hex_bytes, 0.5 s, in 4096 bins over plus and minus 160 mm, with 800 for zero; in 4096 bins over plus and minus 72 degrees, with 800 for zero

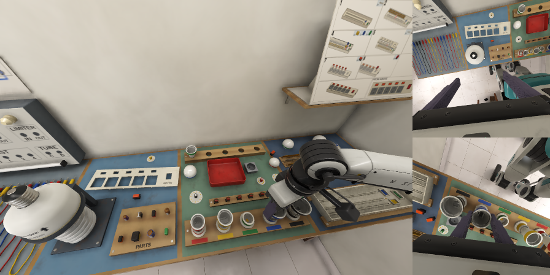R 219 472 169, 0 100 0, -92 0 -39, 53. L -368 99 79, 0 100 0, 99 0 10, 128. Base. Head -6 43. Camera 549, 0 68 73, 100 0 0

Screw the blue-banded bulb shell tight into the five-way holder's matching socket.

7FC806804801801E5C9C0800800800800800800000800800800800800
